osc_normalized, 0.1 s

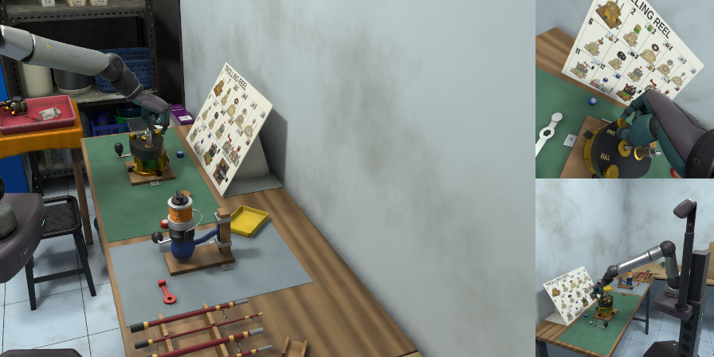R 396 462 127, 0 0 -100, 99 15 0, 6, tips 13 32 125, 17 62 126, 6 44 70, -10 41 63, -21 40 57. Base. Camera 639 -1053 794, 5 88 -48, 100 -5 3

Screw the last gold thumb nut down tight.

[0.000, 0.000, 0.000, 0.000, 0.000, 0.000, 0.92, -0.007, -0.053, 0.009, -0.008, 0.048, 0.010, 0.000, 0.000, 0.000, 0.000, 0.000, 0.000, 0.000, 0.000, 0.000, 0.000, 0.000, 0.000]
